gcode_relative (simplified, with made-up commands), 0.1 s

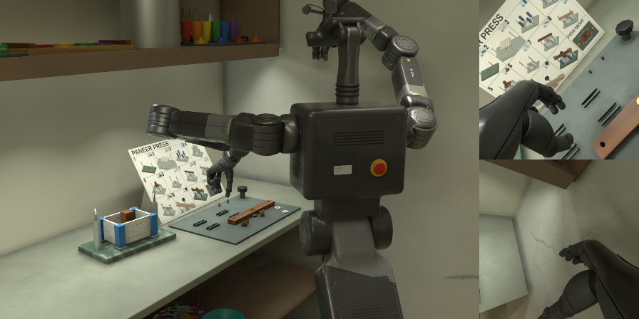R 567 -114 1407, 0 0 -100, 100 0 0, 96, tips 15 -12 123, 21 106 124, 4 106 125, -13 107 122, -28 104 102. L 435 287 942, 1 2 -100, -87 -49 -1, 41, tips 15 -19 124, 24 -75 126, 6 -75 125, -10 -40 66, -22 -39 59. Base. Camera -1399 559 1515, 96 -18 -24, -18 -98 -1

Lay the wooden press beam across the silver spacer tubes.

T2 G91 G1 X11.4 Y-24.4 Z-10.2 A-0.1 B0.2 C3.0 S40.7
